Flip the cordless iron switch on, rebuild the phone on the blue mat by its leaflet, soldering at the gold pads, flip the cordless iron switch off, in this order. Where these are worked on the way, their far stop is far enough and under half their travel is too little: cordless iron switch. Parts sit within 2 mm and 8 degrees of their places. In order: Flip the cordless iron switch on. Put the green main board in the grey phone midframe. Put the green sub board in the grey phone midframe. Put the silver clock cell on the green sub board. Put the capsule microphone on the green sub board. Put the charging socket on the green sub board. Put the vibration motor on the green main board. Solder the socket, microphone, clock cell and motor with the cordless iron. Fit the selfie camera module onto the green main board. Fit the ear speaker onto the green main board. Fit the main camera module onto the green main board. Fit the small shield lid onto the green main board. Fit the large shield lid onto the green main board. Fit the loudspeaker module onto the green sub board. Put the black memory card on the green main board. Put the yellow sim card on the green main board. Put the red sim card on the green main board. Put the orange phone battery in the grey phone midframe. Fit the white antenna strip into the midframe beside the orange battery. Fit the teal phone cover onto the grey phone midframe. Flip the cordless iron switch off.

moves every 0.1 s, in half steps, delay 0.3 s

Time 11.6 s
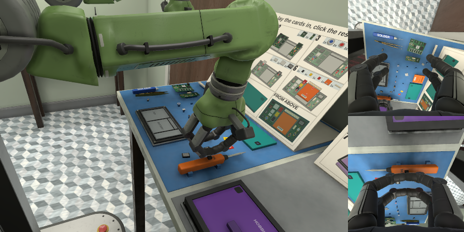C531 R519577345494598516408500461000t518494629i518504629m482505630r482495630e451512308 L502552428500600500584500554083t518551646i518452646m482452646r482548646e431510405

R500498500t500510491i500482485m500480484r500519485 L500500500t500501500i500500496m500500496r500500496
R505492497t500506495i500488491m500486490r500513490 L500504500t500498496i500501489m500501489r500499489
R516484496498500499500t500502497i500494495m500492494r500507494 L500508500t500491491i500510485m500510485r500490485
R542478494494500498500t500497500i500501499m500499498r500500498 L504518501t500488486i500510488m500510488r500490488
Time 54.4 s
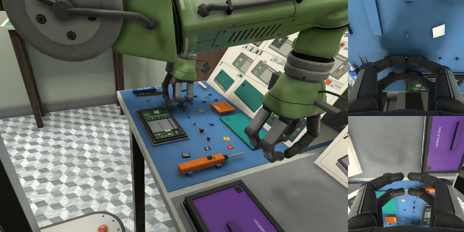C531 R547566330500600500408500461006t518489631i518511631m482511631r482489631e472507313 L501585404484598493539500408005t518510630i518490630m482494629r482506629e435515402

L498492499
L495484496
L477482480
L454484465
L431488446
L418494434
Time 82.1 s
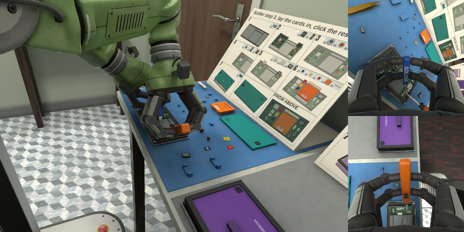C531 R502569342519588456408501462011t518486629i518513629m482514630r482485630e451505304 L493572386566570527575441470009t517513630i518488629m482488630r482513631e394518419

R500500500 L498504499
hold
hold
hold
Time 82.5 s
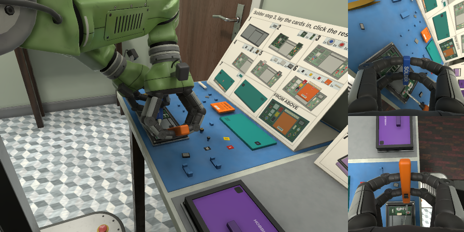C531 R502569342519588456408501462011t518486629i518513629m482514629r482485630e451505304 L493574385566569528575441470009t517513630i518488629m482488630r482513631e395518419

L500500500
Lt501488493m500523481
hold
hold
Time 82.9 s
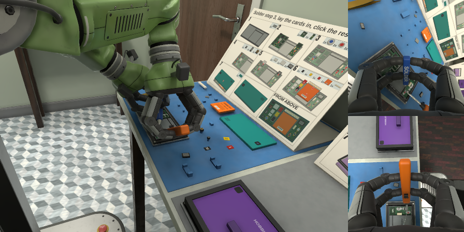C531 R502569342519588456408501462011t518486629i518513629m482514630r482485630e451505304 L493574385566570527575441470009t517513630i518488629m482488630r482513631e395518419

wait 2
R501492498 L501494504
R502486499 L502486509
R504482493 L501484511
R506482487 L499486510
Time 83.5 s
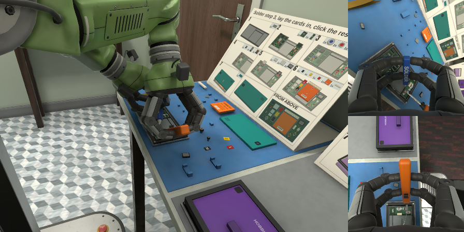C531 R502569342519588456408501462011t518486629i518513629m482514630r482485630e451505304 L493574385566570527575441470009t518513630i518488629m482488630r482513631e395518419

R505488491 L498490506
L499496502
hold
L500500500
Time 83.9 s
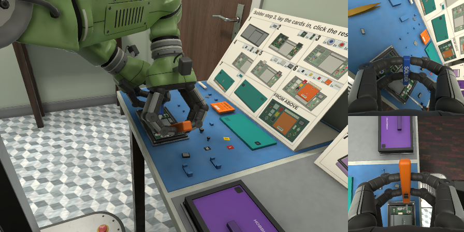C531 R503566341519588456408501461011t518486629i518513629m482514630r482485630e450504304 L493571387566570527575441470009t518513630i518488629m482488630r482513631e393517419

hold
hold
R498492501 L498492501
R496488507 L495486509
R488488526 L488488526
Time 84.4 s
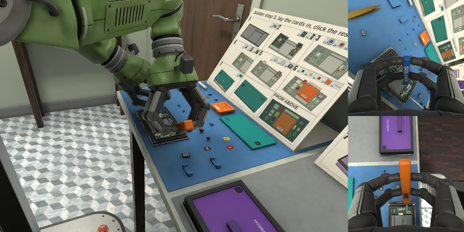C531 R503566340519588456408501462011t518486629i518513629m482514630r482485630e450504304 L493571388566570527575441470009t518513630i518488629m482488630r482513631e393517419

R480494546 L480494546
R471496569 L471498569
R468498580 L467500582500500500500
R469500576 L467502576
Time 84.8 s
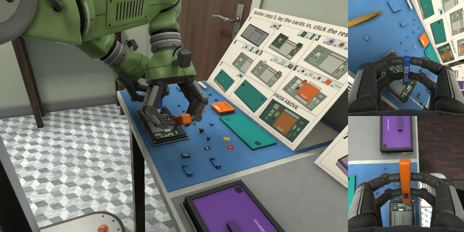C531 R502564344519588456408501462011t518486629i518513629m482514630r482485630e451503305 L492569391566570527575441470009t518513630i518488629m482488630r482513631e391516420

R476502560 L474502559
R485506535 L485506535
R493512515 L493510515
L497510503
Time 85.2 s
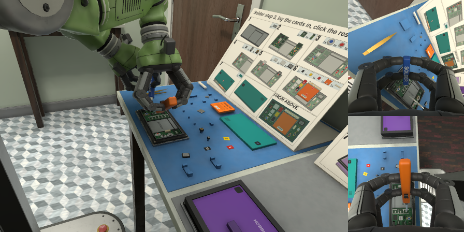C531 R496564360519587455408501461011t518486629i518513629m482514630r482485630e456503314 L485569407566570527575441470009t518513630i518488629m482488630r482513631e375510418

hold
hold
R499500498 L501498498
R498502499
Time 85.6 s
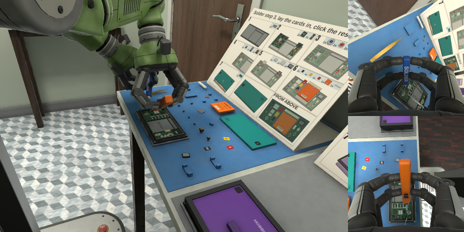C531 R494566363519588456408501462011t518486629i518513629m482514630r482485630e457504319 L484571410566570527575441470009t518513630i518488629m482488630r482513631e370509413

R498506506 L503502497
R498512512 L506506493502500501500
R497514510
R497512503 L501504496
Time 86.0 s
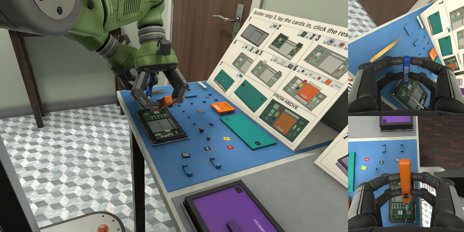C531 R494566363519588456408501462011t518486629i518513629m482514630r482485630e457504318 L484571410566570527575441470009t518513630i518488629m482488630r482513631e370509413

R496506499 L497504497
L496502493
R497502497 L497504491
L498506491
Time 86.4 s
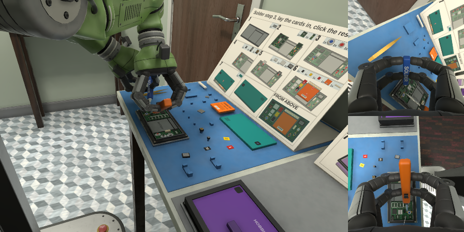C531 R494569365519588456408500462011t518486629i518513629m482514630r482485630e457505320 L485572409566570528575441469009t518513630i518488629m482488630r482513631e372510414

L499508496
L499506496
L499504498
hold
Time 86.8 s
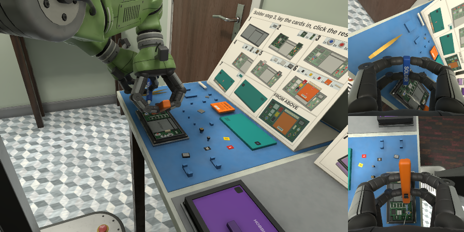C531 R493569365519588456408501462011t518486629i518513629m482514630r482485630e457506320 L484573408566570528575441469009t518513630i518488629m482488630r482513631e373510416

hold
hold
hold
hold
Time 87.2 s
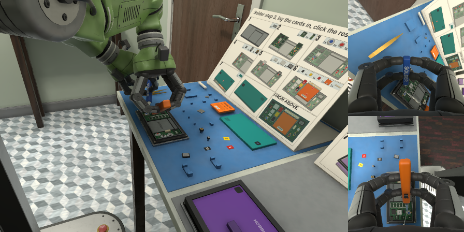C531 R493569365519588456408501462011t518486629i518513629m482514630r482485630e457506320 L484574408566570528575441469009t518513630i518488629m482488630r482513631e373510416

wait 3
L500498500
R501494498 L501492502
R501488498 L498486506
R490488493t500512493m500477483r500523486 L487488500
R478496489 L475492493
R481504492 L481498492
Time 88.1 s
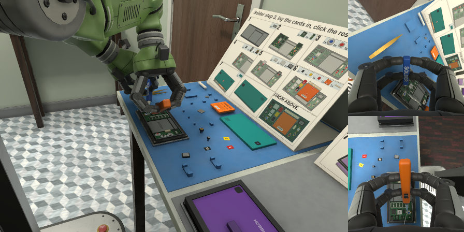C531 R493568365519588456408501461011t518486629i518513629m482514630r482485630e457506320 L484573408566570528575441469009t518513630i518488629m482488630r482513631e373510416

R492508498
R500508500 L501502498
R506504502 L503504497
L504506493
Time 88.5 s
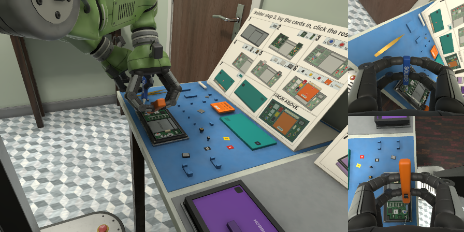C531 R490568363519588456408501461011t518486629i518513629m482514630r482485630e456505318 L481572408566570528575441469009t518513630i518488629m482488630r482513631e371508420

R502502499 L502506492
L500506494
L499506496
hold
